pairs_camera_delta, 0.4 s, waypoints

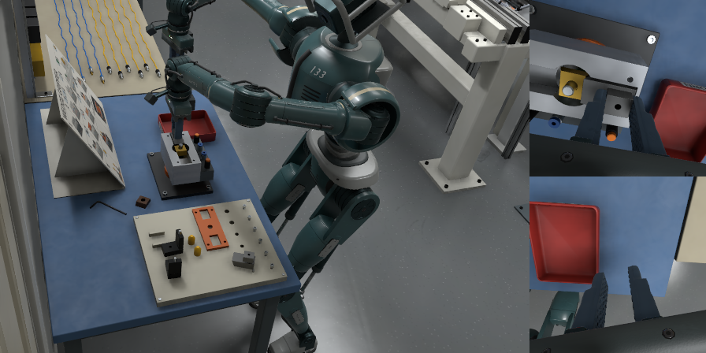R -277 -344 1871, -14 75 64, -60 -58 55, 24. L -253 -130 1723, -14 75 64, -34 -64 68, 26. Base. Camera 1155, 13 -75 -65

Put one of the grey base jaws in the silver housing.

R: position x=+0 y=+0 z=+0 | L: position x=-2 y=+4 z=+4 rotation rx=+0.0 ry=-0.1 rz=+0.1 grip=-26 | base forward=+0 left=+0 turn_left=+0.0
